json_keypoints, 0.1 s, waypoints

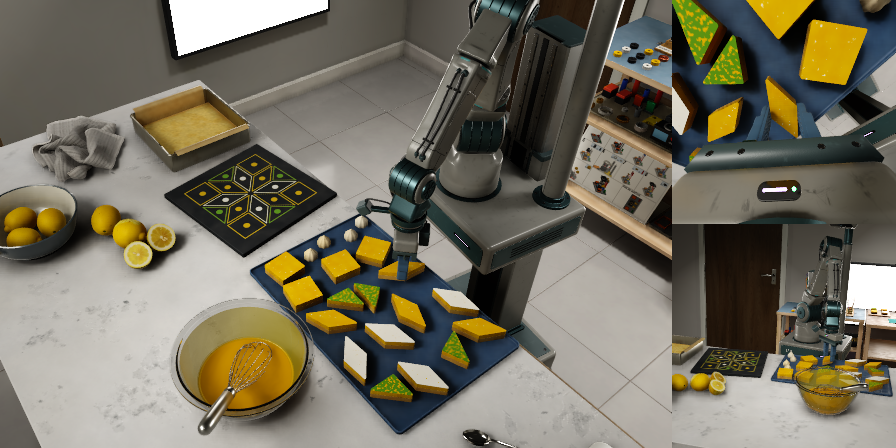R 393 204 41, 0 0 -100, -60 -80 0, 36. Base. Camera 975 954 1004, -36 -65 -67, -87 49 1
{"arm": {"points": [392.9, 203.9, 161.4, 410.2, 226.5, 41.5, 376.5, 181.3, 41.4]}, "base": [0.0, 0.0, 0.000]}

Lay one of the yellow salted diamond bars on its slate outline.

{"arm": {"points": [394.7, 199.0, 179.3, 411.3, 220.3, 59.3, 378.9, 177.6, 59.3]}, "base": [0.2, 0.0, 0.000]}
